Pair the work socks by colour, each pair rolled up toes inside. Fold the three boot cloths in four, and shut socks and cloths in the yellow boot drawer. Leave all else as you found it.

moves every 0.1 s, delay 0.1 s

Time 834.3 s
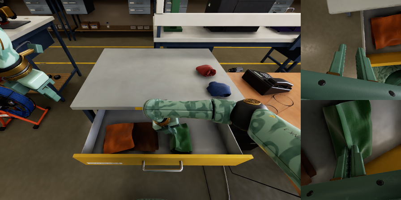C549 R530634315549587500587451501004e573569298 L415576319499599517594506467020e370545258 E500549

R487512500500500494500
R486512499500499495500
R486511499501499495500
R485509500501500495500
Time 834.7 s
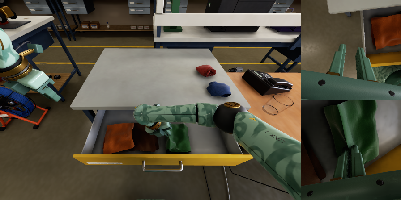C549 R525639315557582500582443501004e562572297 L415576319499599517594506467020e370545258 E500549

R484507500500500495500
R487505499500500496500
R491502499501500497500
R496500500
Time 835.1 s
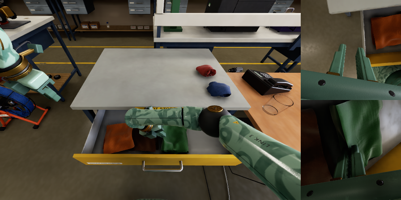C549 R518643315563578500578437500004e549574295 L415576319499599517594506467020e370545258 E500549

hold
R500500500
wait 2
R500499499500499500511
hold
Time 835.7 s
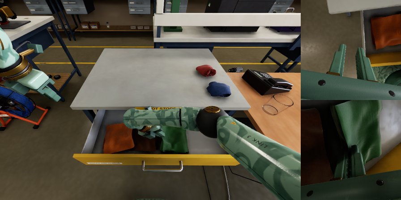C549 R518643315563578500578437500004e548574295 L415576319499599517594506467020e370545258 E500549

hold
hold
hold
hold
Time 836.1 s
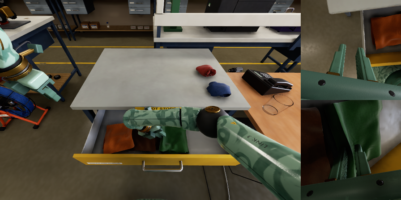C549 R518643315563578501578437501015e548574295 L415576319499599517594506467020e370545258 E500549

hold
hold
R492496501500501500500
R485490501
R483479500500500504500
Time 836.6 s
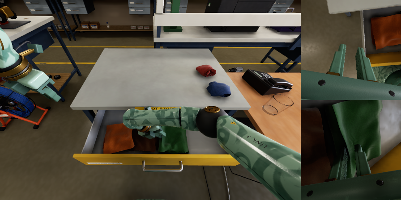C549 R517642315563578500578437501015e547574295 L415576319499599517594506467020e370545258 E500549

R487469500500500508500e507474514
R494464500500501510500 L501499499
R500464499499501511500
R509467499499500511500
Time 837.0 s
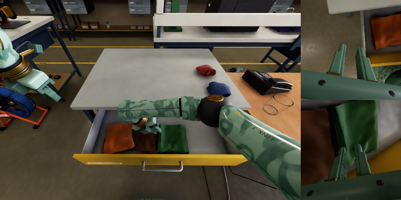C549 R511630315555584501584445500015e549564300 L415576319499599517594506467020e370545258 E500549

R517469500499500511500
R523472501500501511500e546487504
R525475501500501509500e544491500
R517485500499500505500
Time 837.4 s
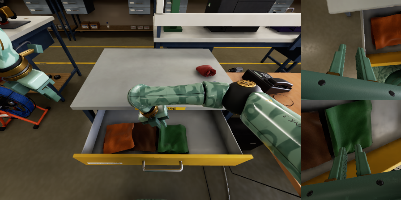C549 R518615315538592501592462500015e570555303 L415576319500599517594506467020e370545258 E500549

hold
hold
hold
hold
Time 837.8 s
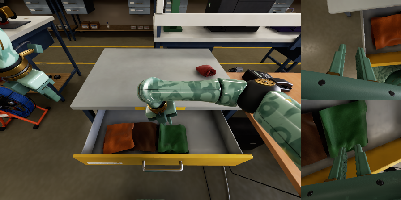C549 R521613315536593500593464501015e573555303 L415576319499599517594506467020e370545258 E500549

hold
hold
R501499500
hold
hold
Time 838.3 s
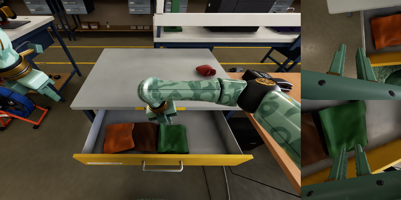C549 R521613316536593500593464501015e573555303 L415576319499599517594506467020e370545258 E500549

R500500499
hold
R507495499501500503540
R518486500501500507540
R526480500500500509540
R529480501500500510540
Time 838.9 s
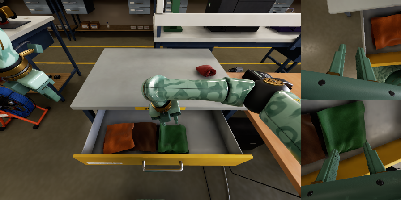C549 R525610316531595501595469500056e579554302 L415576319500599517594506467020e370545258 E500549

R530480502500500509540e543499484
R532480504501500506522e538498484
R532481507502500504500
R532482509502500503500
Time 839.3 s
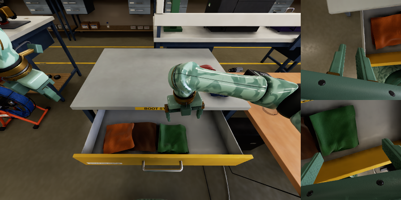C549 R540600317518598502598482500110e601552294 L415576319500599517594506467020e370545258 E500549

R531482511502500503500
R531483513502500503500
R531484515502500503500
R531485517502500503500e517500485
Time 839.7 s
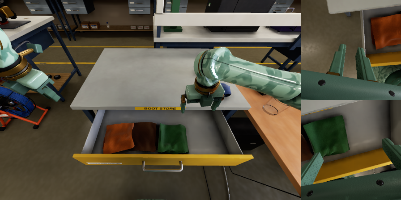C549 R553593323512599505599488500110e612549287 L415576319499599517594506467020e370545258 E500549

R530486519503500503500
R530488519503500503500
R530489520502500503500
R530489522502500502500
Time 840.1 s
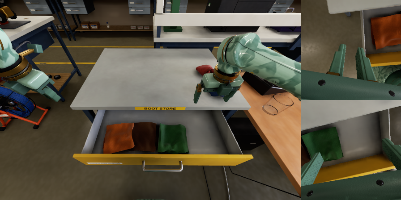C549 R565588330508599508600492500110e617549282 L415576319499599517594506467020e370545258 E500549

R529490523503500502500
R529491523503500503500
R529493523502500503500
R529494524502499502500e499506500
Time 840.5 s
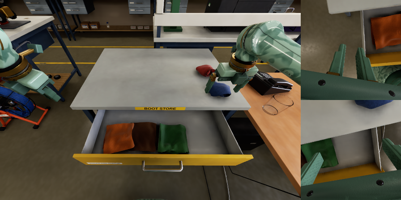C549 R580583341503599511600497500110e620549279 L415576319499599517594506467020e370545258 E500549

R525496521503500502500
R518497516
R511497509
R504499503501500500500
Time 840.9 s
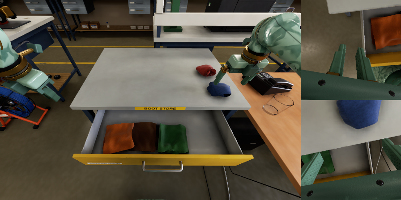C549 R589581349500599514600500500110e619551280 L415576319499599517594506467020e370545258 E500549

hold
hold
hold
hold
hold
